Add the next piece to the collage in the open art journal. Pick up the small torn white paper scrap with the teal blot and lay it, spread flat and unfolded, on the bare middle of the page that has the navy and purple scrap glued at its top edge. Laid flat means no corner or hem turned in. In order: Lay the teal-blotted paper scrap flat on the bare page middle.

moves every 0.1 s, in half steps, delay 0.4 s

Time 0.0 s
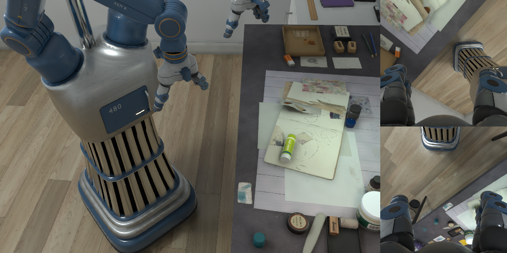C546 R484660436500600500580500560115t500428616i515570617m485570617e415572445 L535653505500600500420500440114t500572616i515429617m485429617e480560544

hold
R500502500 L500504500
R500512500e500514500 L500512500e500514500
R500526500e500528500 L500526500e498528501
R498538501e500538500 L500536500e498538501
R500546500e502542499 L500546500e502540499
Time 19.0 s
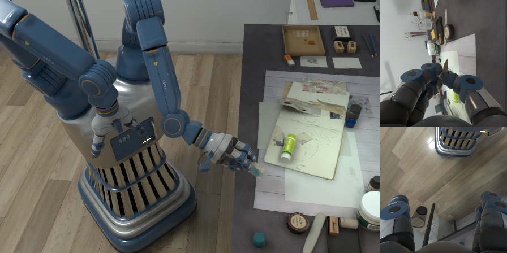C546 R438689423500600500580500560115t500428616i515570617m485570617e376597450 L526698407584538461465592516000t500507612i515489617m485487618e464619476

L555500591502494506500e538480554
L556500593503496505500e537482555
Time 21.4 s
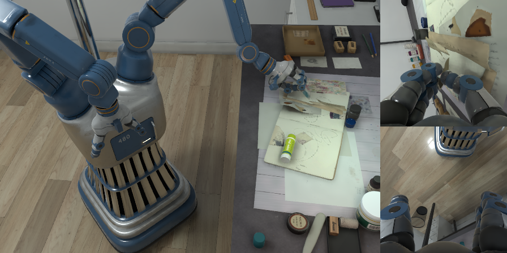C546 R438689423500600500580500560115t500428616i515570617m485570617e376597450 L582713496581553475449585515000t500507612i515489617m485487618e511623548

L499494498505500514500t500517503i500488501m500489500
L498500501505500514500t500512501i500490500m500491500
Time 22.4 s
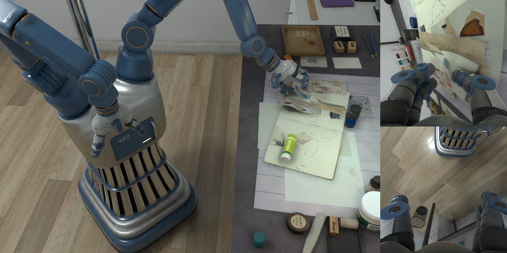C546 R438689423500600500580500560115t500428616i515570617m485570617e376597450 L581713497571567478436574520024t500524616i515477617m485478617e507618545

L471484511
L465470513
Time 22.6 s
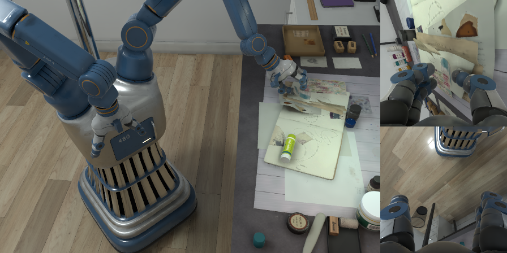C546 R438689423500600500580500560115t500428616i515570617m485570617e376597450 L580714497569569479434572520024t500524616i515477617m485477617e507617544

L462450512
L461434511
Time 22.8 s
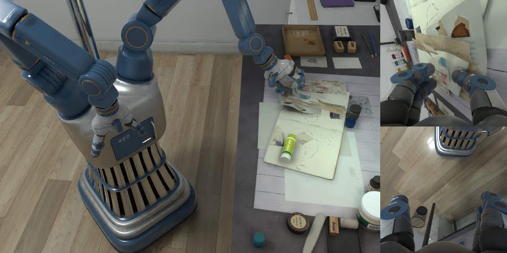C546 R438689423500600500580500560115t500428616i515570617m485570617e376597450 L578713498569569479434572520024t500524616i515477617m485477617e506616545

L464422511
L466420511
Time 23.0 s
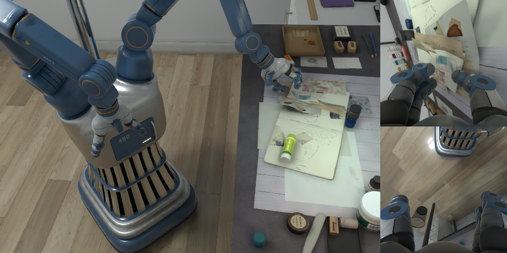C546 R438689423500600500580500560115t500428616i515570617m485570617e376597450 L575712499569569479434572520025t500524616i515477617m485477617e503614546

L471422508
L477428506
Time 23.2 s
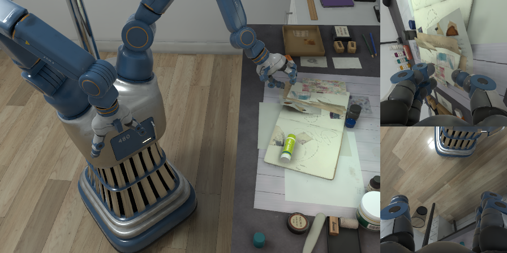C546 R438689423500600500580500560115t500428616i515570617m485570617e376597450 L571707500569569479434572520025t500524616i515477617m485477617e498610547

L485442506
L491460504
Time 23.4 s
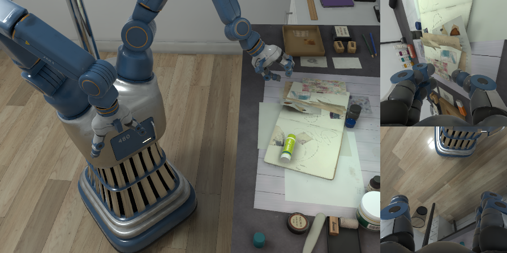C546 R438689423500600500580500560115t500428616i515570617m485570617e376597450 L566698501569569479434572520025t500524616i515477617m485477617e490604548

L496478501
hold
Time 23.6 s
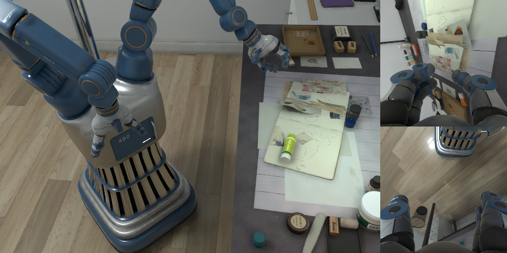C546 R438689423500600500580500560115t500428616i515570617m485570617e376597450 L563690502569569479434572520025t500524616i515477617m485477617e481599549

hold
hold
